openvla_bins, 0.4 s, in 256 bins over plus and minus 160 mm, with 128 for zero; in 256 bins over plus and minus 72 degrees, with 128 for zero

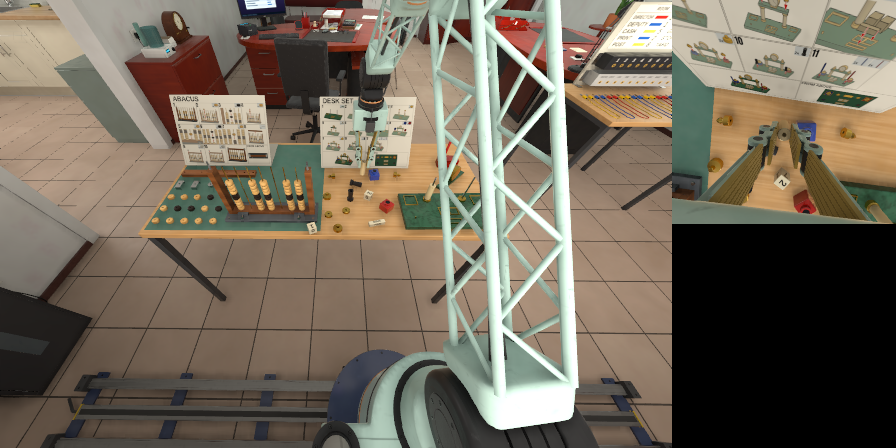R 122 -274 981, 0 61 79, 100 -1 1, 23. Base. Camera 1447, 0 -62 -79

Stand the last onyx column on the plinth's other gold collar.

173 117 83 128 128 128 18 128 128 128
